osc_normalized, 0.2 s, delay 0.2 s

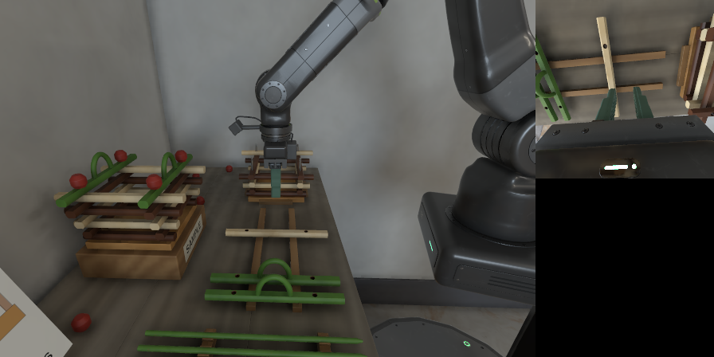R 509 55 120, 0 -1 -100, 29 -96 1, 27. Base. Camera 331 597 397, 31 -86 -40, -94 -34 -1

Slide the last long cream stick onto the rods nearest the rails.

[-0.006, 0.028, -0.094, 0.000, 0.000, 0.000, 0.51, 0.000, 0.000, 0.000]
